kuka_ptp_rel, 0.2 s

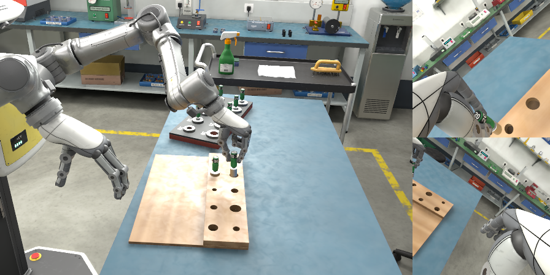R joints 51 94 -15 115 -91 87 -141, 495 -356 261, 0 0 -100, 100 0 0, 104, tips 9 -10 133, 25 112 135, 7 113 135, -11 113 131. L joints 108 42 -107 98 66 -51 88, 749 27 128, 5 -1 -100, -99 10 -5, 5, tips 16 -34 134, 17 -62 136, 7 -48 68, -11 -46 61. Torso joints 590. Base. Camera 795 -954 694, -12 88 -46, 99 15 3

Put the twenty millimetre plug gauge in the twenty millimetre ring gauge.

R: PTP_REL {A1 0.14, A2 -0.14, A3 -0.10, A4 -0.04, A5 -0.09, A6 0.11, A7 0.02}
L: PTP_REL {A1 2.29, A2 5.41, A3 0.20, A4 5.62, A5 1.23, A6 -3.09, A7 1.51}
L: GRIP(0.0)
